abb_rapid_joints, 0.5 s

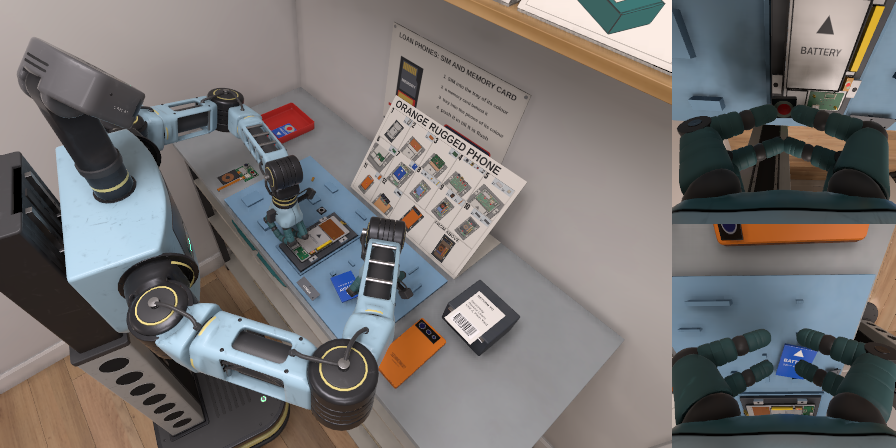R joints 95 53 -103 106 -89 80 41, 465 -217 72, 0 0 -100, -98 -20 0, 21, tips 19 -19 109, 19 19 109, -19 19 109, -19 -19 109. L joints 72 29 -84 117 -100 93 12, 342 35 57, -9 -3 -100, 26 -97 1, 11, tips 19 14 109, 19 -14 109, -19 -6 108, -19 6 108. Torso joints 647. Base. Camera 175 -588 900, 28 56 -78, 90 -44 1
T_ROB_R: MoveAbsJ [94.8,52.6,-102.9,105.6,-89.5,80.4,40.8], vmax, fine, tool0;
T_ROB_R: g_MoveTo 21.4;
T_ROB_R: Set_thumb [18.6,-18.7,108.8];
T_ROB_R: Set_index [18.6,18.9,109.2];
T_ROB_R: Set_middle [-18.6,18.7,108.8];
T_ROB_R: Set_ring [-18.6,-18.8,109.2];
T_ROB_L: MoveAbsJ [72.5,29.0,-84.2,116.9,-100.0,92.9,11.9], vmax, fine, tool0;
T_ROB_L: g_MoveTo 11.2;
T_ROB_L: Set_thumb [18.6,13.8,109.1];
T_ROB_L: Set_index [18.6,-13.6,109.4];
T_ROB_L: Set_middle [-18.6,-6.3,107.6];
T_ROB_L: Set_ring [-18.6,6.1,107.6];
Set_torso [647.1];
Set_base [0.0,0.0,0.0];

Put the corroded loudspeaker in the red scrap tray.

T_ROB_R: MoveAbsJ [94.7,52.6,-103.0,105.6,-89.6,80.3,40.8], vmax, fine, tool0;
T_ROB_R: g_MoveTo 21.9;
T_ROB_R: Set_thumb [18.6,-18.8,108.8];
T_ROB_R: Set_index [18.6,18.9,109.1];
T_ROB_R: Set_middle [-18.6,18.6,108.9];
T_ROB_R: Set_ring [-18.6,-18.8,109.1];
T_ROB_L: MoveAbsJ [71.6,53.5,-80.8,122.5,-97.3,89.8,12.7], vmax, fine, tool0;
T_ROB_L: g_MoveTo 0.0;
T_ROB_L: Set_thumb [18.5,10.1,107.0];
T_ROB_L: Set_index [18.6,-7.7,105.9];
T_ROB_L: Set_middle [-18.6,-3.7,105.4];
T_ROB_L: Set_ring [-18.6,3.5,105.5];
Set_base [-0.2,-0.1,0.0];
